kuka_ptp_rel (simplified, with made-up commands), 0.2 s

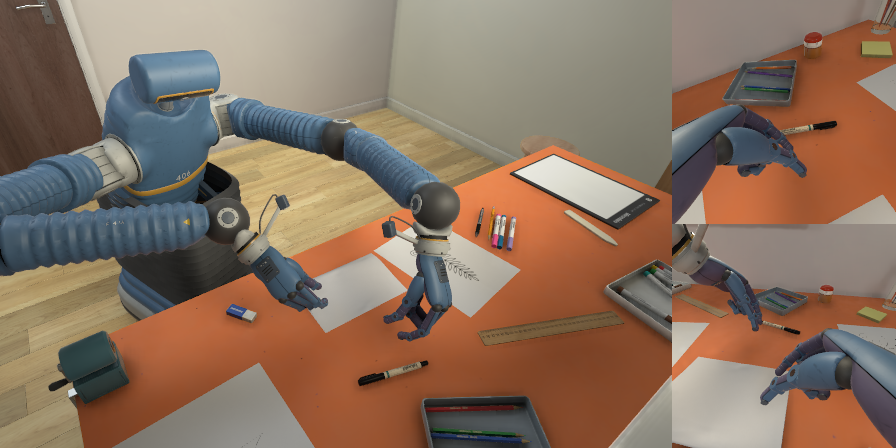R joints -29 125 62 116 63 -53 121, 848 -220 55, 33 55 -77, 83 -55 -4, 13, tips 16 21 145, 15 63 142, 6 34 80, -9 31 70. L joints 124 -1 -81 40 101 -69 30, 1014 -200 53, -36 -36 -86, -90 37 23, 9, tips 17 -25 144, 15 -63 142, 6 -35 81, -9 -31 70. Torso joints 38. Camera 1174 -668 662, -43 66 -61, 83 55 2

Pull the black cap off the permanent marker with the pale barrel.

R: PTP_REL {A1 -0.42, A2 2.43, A3 -1.05, A4 -7.08, A5 4.20, A6 1.33, A7 -4.61}
R: GRIP(14.1)
L: PTP_REL {A1 -0.15, A2 0.12, A3 0.07, A4 1.22, A5 -2.38, A6 4.84, A7 -1.05}
L: GRIP(9.4)
